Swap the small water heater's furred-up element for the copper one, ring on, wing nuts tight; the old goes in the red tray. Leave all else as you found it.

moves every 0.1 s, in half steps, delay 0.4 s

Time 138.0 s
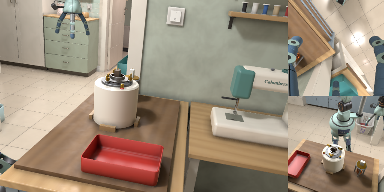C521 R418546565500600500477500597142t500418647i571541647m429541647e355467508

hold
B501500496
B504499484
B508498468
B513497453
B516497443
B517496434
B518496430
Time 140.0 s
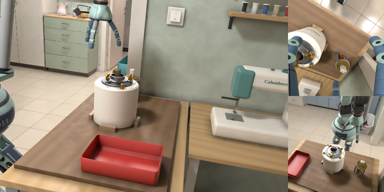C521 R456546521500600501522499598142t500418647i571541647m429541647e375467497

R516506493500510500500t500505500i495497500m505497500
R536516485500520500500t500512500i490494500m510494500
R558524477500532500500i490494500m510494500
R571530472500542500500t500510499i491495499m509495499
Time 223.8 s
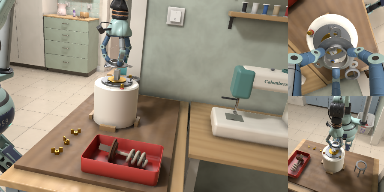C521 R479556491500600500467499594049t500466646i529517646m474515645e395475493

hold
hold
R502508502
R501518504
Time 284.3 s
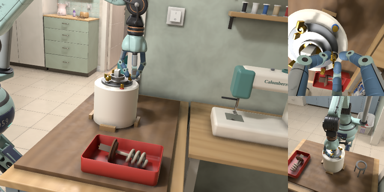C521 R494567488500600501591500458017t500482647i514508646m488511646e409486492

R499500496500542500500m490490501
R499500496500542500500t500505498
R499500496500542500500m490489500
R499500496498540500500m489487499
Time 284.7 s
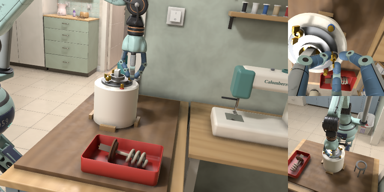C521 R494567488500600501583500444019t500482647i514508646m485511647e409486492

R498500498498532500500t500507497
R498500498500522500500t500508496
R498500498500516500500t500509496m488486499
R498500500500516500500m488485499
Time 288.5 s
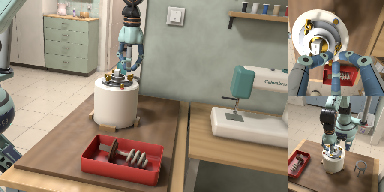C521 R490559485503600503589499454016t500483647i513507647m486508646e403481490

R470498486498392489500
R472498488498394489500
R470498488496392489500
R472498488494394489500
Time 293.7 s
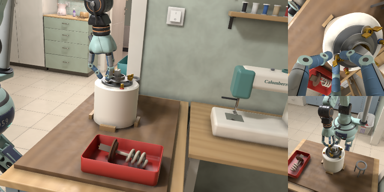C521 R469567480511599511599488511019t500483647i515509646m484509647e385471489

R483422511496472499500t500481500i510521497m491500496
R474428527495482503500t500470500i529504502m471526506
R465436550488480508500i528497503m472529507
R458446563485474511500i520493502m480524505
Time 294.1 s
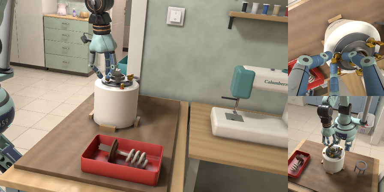C521 R470564479511599511587485547021t500483647i513518647m484500645e384471489

R464460556487476512500i510495500m490513501
R473474539490484510500i505495500
R488488518495492505500i503496500
hold
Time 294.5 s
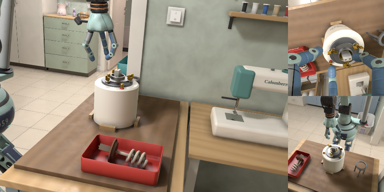C521 R464548485507599507576490564064t500457647i531532646m468511646e376467492

R500500500
hold
hold
hold
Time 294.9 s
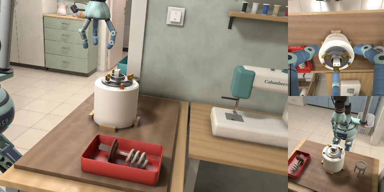C521 R458542494501600500568500574079t500452647i541525647m459524647e373466494

hold
hold
hold
hold
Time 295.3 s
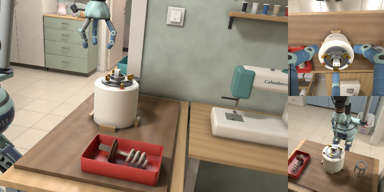C521 R458542494500600500567499574080t500452647i542524647m458524647e373466494

hold
hold
hold
hold
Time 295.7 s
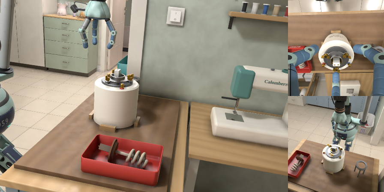C521 R458542494500600500567499574080t500452647i542524647m458524647e373466494

done
